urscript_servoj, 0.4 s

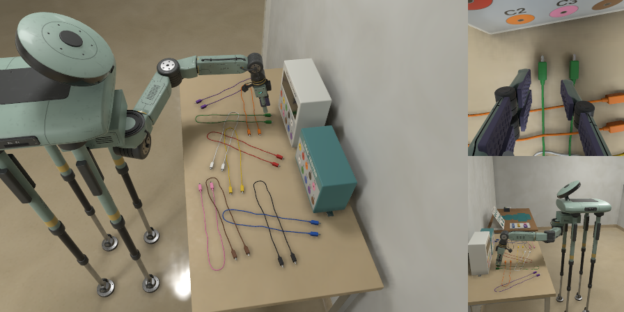R joints -70 100 90 77 -100 -78 3, 800 300 70, 24 -4 -97, -18 -98 0, 34. Torso joints 608. Base. Camera 477 -896 1175, 9 63 -77, 99 -14 0
servoj([-1.2235, 1.7445, 1.5711, 1.3466, -1.7535, -1.3627, 0.0552])
rq_move(182)
set_torso([0.608])
set_base([0.000, 0.000, 0.0000])

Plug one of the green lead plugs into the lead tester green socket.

servoj([-1.2240, 1.7156, 1.5831, 1.3431, -1.7311, -1.3463, 0.0632])
